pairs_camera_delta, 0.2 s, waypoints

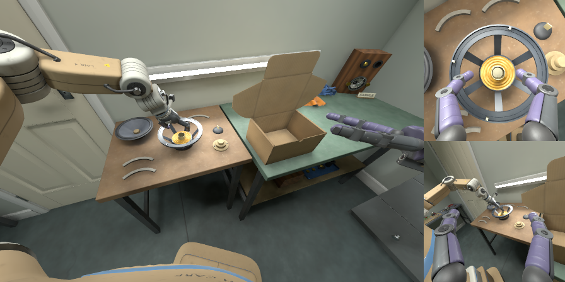R 241 -36 271, -80 -37 47, 58 -28 77, 126, tips 0 -74 146, 0 74 147. L -156 -59 643, 11 29 95, 98 13 -15, 79, tips 0 48 146, 0 -47 146. Base. Head 12 45. Camera 523, 0 -70 -71

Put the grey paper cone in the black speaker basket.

R: position x=+0 y=+0 z=+0 rotation rx=+0.0 ry=+0.1 rz=+0.0 | L: position x=-43 y=-17 z=-22 rotation rx=-0.5 ry=+0.0 rz=-9.1 grip=-14 thumb thumb_x=+0 thumb_y=-4 thumb_z=+0 index index_x=+0 index_y=+12 index_z=+0 | base forward=+0 left=+0 turn_left=+0.0
